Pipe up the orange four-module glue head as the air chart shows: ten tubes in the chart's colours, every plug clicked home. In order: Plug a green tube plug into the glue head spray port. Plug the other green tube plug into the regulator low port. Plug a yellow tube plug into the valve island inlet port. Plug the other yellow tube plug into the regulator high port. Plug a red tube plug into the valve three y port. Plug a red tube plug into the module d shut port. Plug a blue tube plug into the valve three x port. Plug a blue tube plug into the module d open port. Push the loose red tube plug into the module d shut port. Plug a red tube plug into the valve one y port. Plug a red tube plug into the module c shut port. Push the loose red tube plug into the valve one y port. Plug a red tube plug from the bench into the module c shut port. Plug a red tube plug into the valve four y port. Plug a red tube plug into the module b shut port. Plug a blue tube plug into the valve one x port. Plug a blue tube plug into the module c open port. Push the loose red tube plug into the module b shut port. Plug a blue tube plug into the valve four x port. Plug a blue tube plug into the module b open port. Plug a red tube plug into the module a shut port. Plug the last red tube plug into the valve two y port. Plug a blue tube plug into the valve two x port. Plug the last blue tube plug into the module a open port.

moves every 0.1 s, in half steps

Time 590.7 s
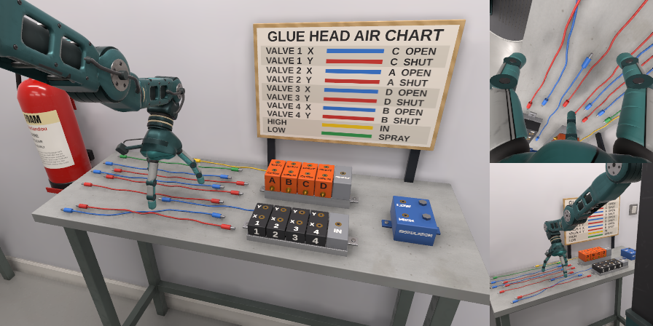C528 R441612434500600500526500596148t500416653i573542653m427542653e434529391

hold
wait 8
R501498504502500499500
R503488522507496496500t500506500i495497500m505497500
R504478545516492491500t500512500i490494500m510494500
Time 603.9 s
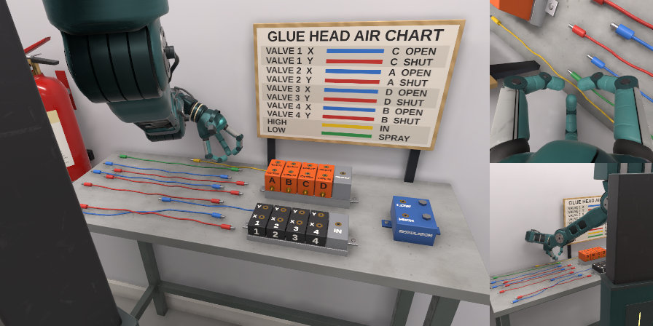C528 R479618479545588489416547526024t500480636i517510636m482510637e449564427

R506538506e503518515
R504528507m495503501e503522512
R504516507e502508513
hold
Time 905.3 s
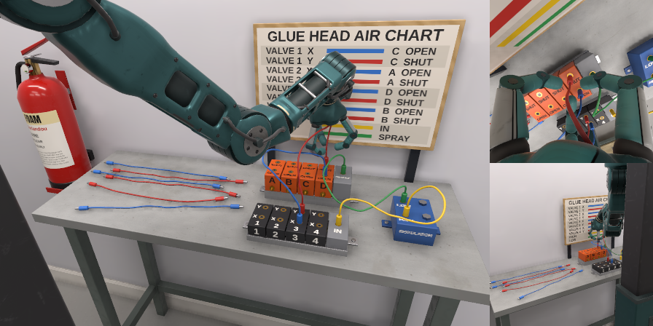C528 R546597446515599508522505402031t500476636i520512636m480512636e493555381

R500530500
R500528500
R500526500
R500526500
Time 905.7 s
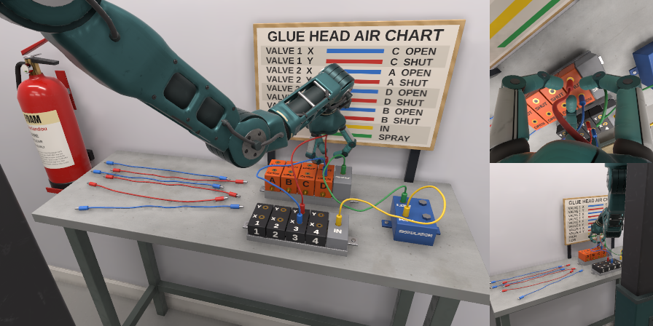C528 R546604446515599508521505402028t500477636i519511636m480511636e492555381

R500516500
R500506500
hold
Rt500502500i498499500m502499500
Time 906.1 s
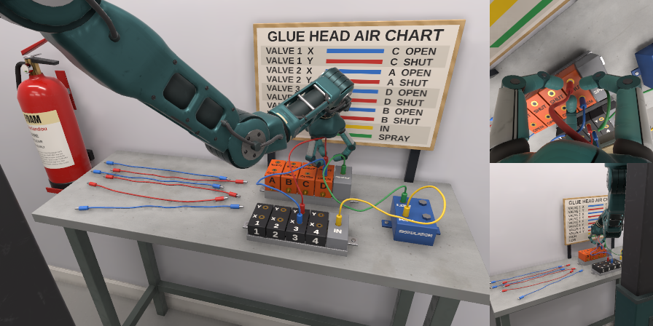C528 R546605446515599508521505402028t500477636i519511636m480511636e491556380

Rt500504500i496498500m504498500
Ri496498500m504498500
Rt500504500i496498500m504498500
Rt500504500i496498500m504497500
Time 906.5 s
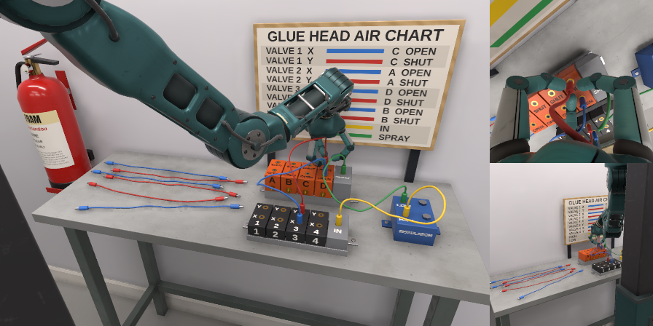C528 R546605446515599508521505402019t500482636i515509636m484509636e491556380

Ri496498500m504497500
Rt500504500i496497500m504497500
Rt500504500i496497500m504497500
Rt500499500i496497500m501500500
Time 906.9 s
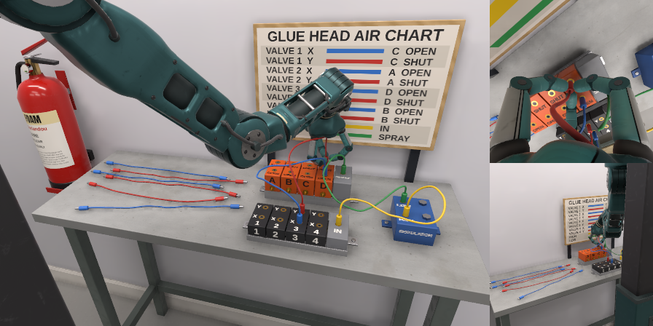C528 R546605446515599508521505402010t500486637i511506637m488507637e491556380

Ri496497500
Ri495497500
Rt500501499i499500499m501499499
Rt500506497i495497495m507496495
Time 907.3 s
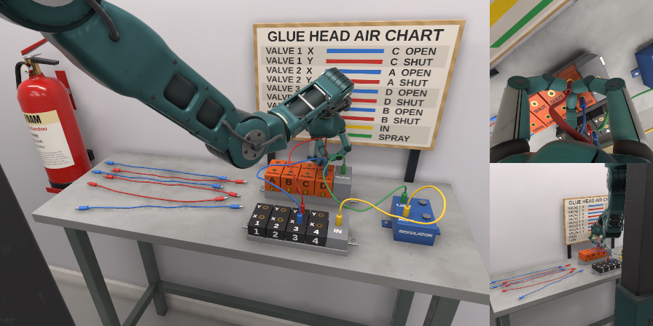C528 R546605446515599508521505402010t500483637i508504637m488507637e491556380

Rt500510494i490494490m513493490
R500502500t500510494i489494490m513492490
R500504500
R501508502t500510494i489493491m514492490
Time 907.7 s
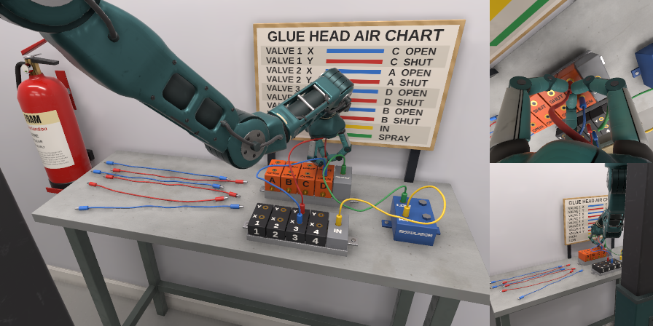C528 R546605445515599508521505402007t500486636i507504635m488507637e491556380

R501512502t500511493i487493489m515491488
R501516502t500512492i486492487m517490486
R501520502i485491487m518490486
R502522504
